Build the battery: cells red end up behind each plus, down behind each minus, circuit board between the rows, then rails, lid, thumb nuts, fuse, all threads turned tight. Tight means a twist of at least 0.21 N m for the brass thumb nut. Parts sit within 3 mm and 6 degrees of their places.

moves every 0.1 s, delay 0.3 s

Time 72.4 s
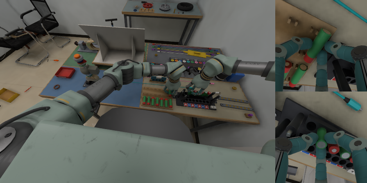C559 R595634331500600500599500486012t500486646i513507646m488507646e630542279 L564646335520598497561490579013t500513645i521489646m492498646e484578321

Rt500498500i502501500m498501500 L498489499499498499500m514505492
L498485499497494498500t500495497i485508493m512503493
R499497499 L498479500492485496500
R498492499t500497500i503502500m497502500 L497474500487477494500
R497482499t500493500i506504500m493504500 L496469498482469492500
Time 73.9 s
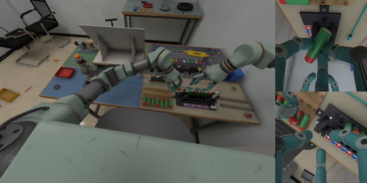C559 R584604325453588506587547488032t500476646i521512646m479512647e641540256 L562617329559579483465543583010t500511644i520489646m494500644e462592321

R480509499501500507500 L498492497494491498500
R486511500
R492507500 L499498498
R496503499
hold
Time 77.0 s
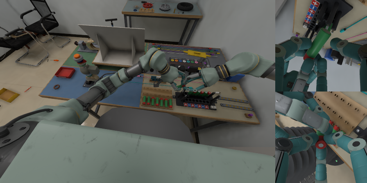C559 R568605324431572507572569489012t500486646i511507646m487508646e641545259 L562609327570571490446561558036t500525647i522487647m475488646e460599317

hold
Lm501495501
Lm502495501
L497497499m503495501
R500499500499501498500 L494495499501501500500i498502499
R505499502498504493500 L488492499502504500500i497502499m504495500
R511500504495508486500 L481492498505508501500i498501499
R518501507493512478500 L472497498509516504500i501500500m502502499
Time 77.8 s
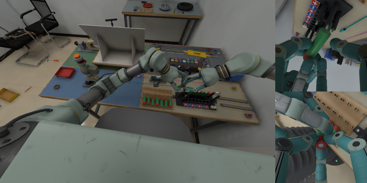C559 R568605324432573508572569488012t500486646i511507646m487508646e641545259 L561609327570571490446561558036t500525647i522487647m476486648e459599317

R524502510490516471500 L465504496515525506500i501499500
R527503512489518467500 L460512495519533508500m500504499
R528504513489519466500 L459517493521537509500m500503499
R526507511490517469500 L459518492522539510500
R523512509492515474500e474481537 L459519491523539510500
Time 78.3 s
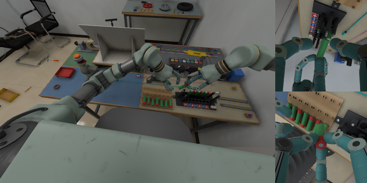C559 R578607327462592508586538466012t500486646i512506646m487508646e637536265 L548610326561578484463546581033t500525647i521488646m479485647e449592322

R515520505494510482500 L459519491523540510500
R508527503497506489500 L459519490523540510500
R503531500 L459519491522539510500
R500530499 L460520491522537509500
R499523498 L466523492518532508500
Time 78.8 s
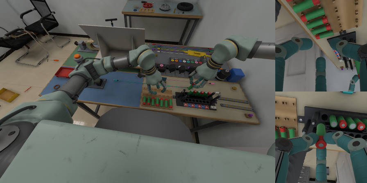C559 R589615331499600500584501446012t500486646i512506646m487508646e629529279 L529620322537592484517510598033t500525647i521488646m479487646e439579328

R498515499 L474526493514525506500
L483528496508515504500
L491528498504507502500
R499499499 L497523499
L499515499
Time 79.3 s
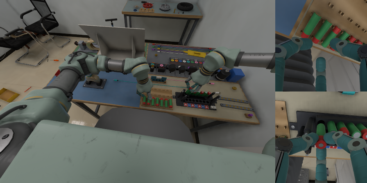C559 R589626331500600500584500445012t500486646i512506646m487508646e628535281 L515631319521598496559490580033t500525647i521488646m479487646e433573329

hold
hold
hold
R499499499 L499503499
R499501500 L499507500
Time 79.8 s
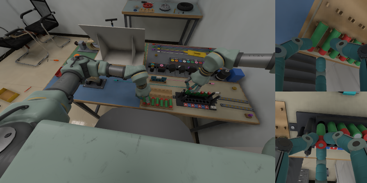C559 R589626331500600500584500445012t500486646i512506646m487508646e628535281 L514638319520598497560490579033t500525647i521488646m479487646e433577328

R499504500 L499512500
R499506500 L499514500
R499506499 L499514499
R499507499 L499511499t500496500i497502500m503502500
R499507500 L499507499t500495500i496503500
R499508500 L500504499t500495500m503503500
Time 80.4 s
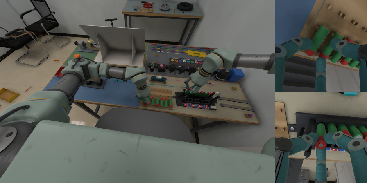C559 R589628332500600500584500445012t500486646i512506646m487508646e628536282 L514643320520598497560490579033t500525647i521488646m479487646e433580326

R499506501 Lt500495500i496502500m504503500
R499505500 L501500499t500495500i500499500
L501500499t500495500i500500499m504502500
L501500499t500494500m504502500
R498499499 L501500499t500494500i499501500m504503500
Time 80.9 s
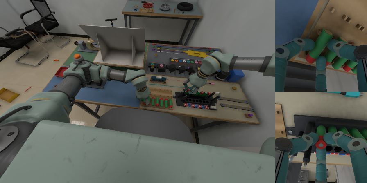C559 R589632332500600500584500445012t500486646i512506646m487508646e627539283 L515646320520598497560490579024t500519647i518489647m483490646e433582326

L501500499t500494499i500501500m504503500
Li500501500m504503500
Lt500499499m504503500
Lm505503500
Li499501500m505504500
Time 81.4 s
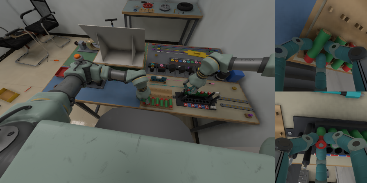C559 R589632332500600500584500445012t500487646i512507646m487508646e627539283 L515646320520598497560490579018t500513647i521488647m488492647e434582326

Lt500497498i496503498m504503497
Lt500492496i489506495m510506493
Rm519488488 Lt500487494i483510492m515508489
Rt500512494i486491492m514490491 Lt500489495i485509493m513505492
Rt500504498i495497497m505497497 L499497498t500493497i487508495m508502496
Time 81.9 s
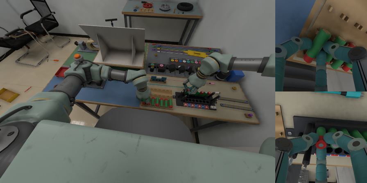C559 R589632332500600500584500445012t500487646i512507646m487508646e627539283 L515646320520598497560490579015t500512646i521488647m491496647e434582326

Rt500499500i501500500m499500500 L499494498i487509494m508502496
Rt500498500i502501500m498501500 L499488499499498499500
Rt500497500 L499481500497494498500m508502496
R498496499 L502472501492486496500
R498492499t500495501i502501500m498501500 L508465502487477494500
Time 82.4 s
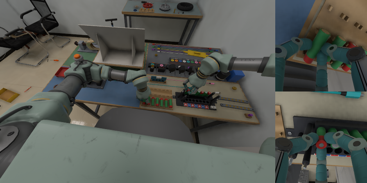C559 R589632332500600500584500445015t500486646i513508647m486509646e627539283 L515645319520598497560490579010t500509645i521487647m493498645e433581326

R497482499t500489501i507504500m493503500 L520462503482469492500
R495473498501499502500t500487501 L532464504479464491500
R493462495503496507500t500491500m496502500 L543468506477462491500t500492496i485511492m509501495
R491456491505492514500t500498500 L549471507477461490500t500491495i484512491m511502494
R490453487508487522500t500502500 L551473507477461490500t500490494i482513490m513503493
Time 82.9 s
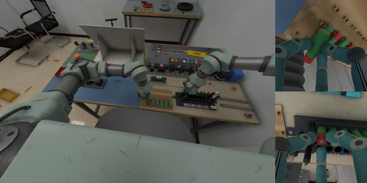C559 R589629332500600500584500445026t500479646i517510647m481511646e628536282 L521632320531594488532502595010t500509645i521487647m493498645e433582326

R490454483511484529500 L552473506478461490500i483510492m513506492e535528488
R490456481512482533500 L551473506478461490500
R490458481512482534500 L550474505478462491500
R488465484511483531500e513513467 L542477505480466492500
R485474487510485526500e507512481 L534481504484473493500
